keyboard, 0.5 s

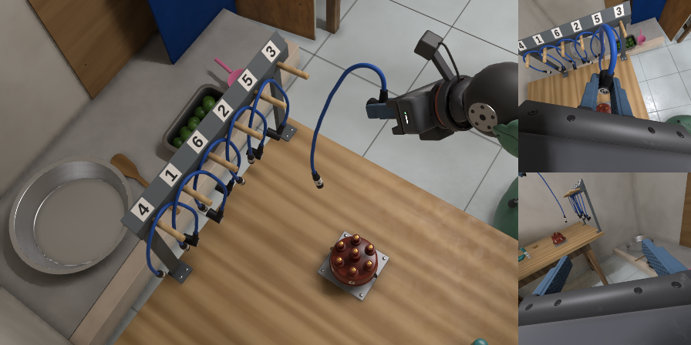R 463 1011 1081, -88 7 -48, -47 10 88, 110. L 107 736 456, -57 70 43, 79 33 51, 19. Camera 1198, -9 89 44, 99 10 0

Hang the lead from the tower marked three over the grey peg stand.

L> d2 r7 w59 i16 q12 l7 x19
